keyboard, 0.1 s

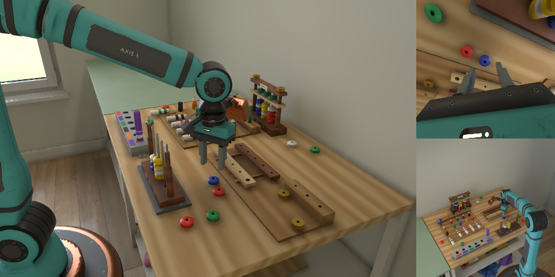R 7 431 711, 0 100 0, -84 -1 54, 46. Base. Camera 1258, -1 45 89, 100 1 0

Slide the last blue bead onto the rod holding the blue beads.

> f4 w1
